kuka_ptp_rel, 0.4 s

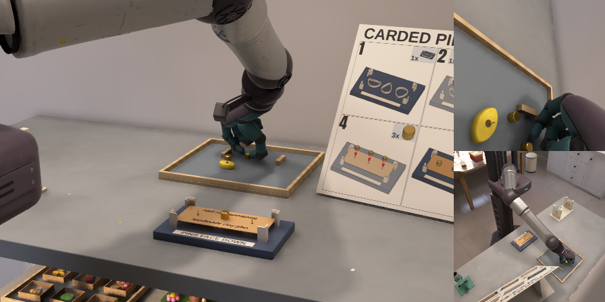R joints 37 85 51 53 -20 32 -90, 757 -104 9, 31 -17 -93, 47 88 0, 10, tips 18 29 106, 18 65 108, 6 43 74, -10 40 66, -21 40 59. Torso joints 781. Base. Camera -420 -531 426, 88 36 -31, 37 -93 0

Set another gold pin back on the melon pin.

PTP_REL {A1 -0.10, A2 0.27, A3 0.02, A4 -0.32, A5 0.01, A6 0.04, A7 -0.16}
GRIP(9.0)
SET_thumb({thumb_x -0.5, thumb_y 2.5, thumb_z 0.0})
SET_index({index_x 0.1, index_y -3.2, index_z -0.2})
